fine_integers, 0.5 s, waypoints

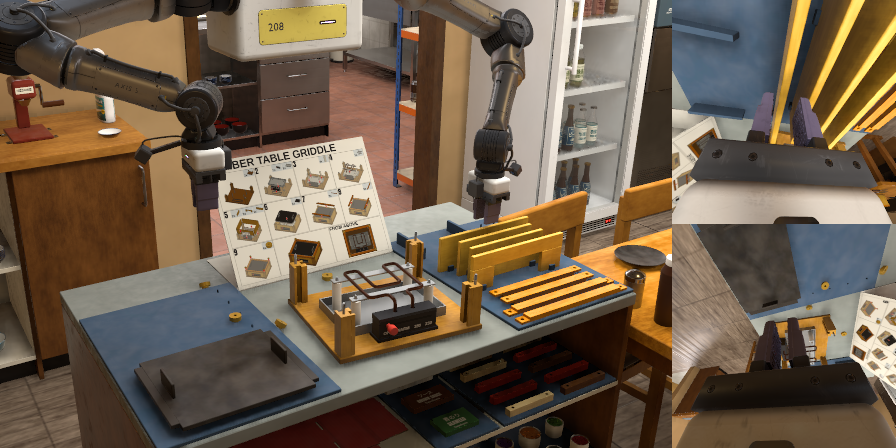R 342 -339 334, 1 -1 -100, -99 10 -1, 13. L 255 394 125, -1 0 -100, 100 0 -1, 27. Base. Camera 1614 -820 846, -80 47 -38, 51 86 0
34155,-33911,33376,21030,-23327,135,1269,25511,39443,12548,-22206,-22158,40,2713,0,0,0

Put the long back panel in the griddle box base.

34147,-33919,33380,21030,-23328,132,1269,25408,39302,8238,-22207,-22167,35,2713,1,2,0
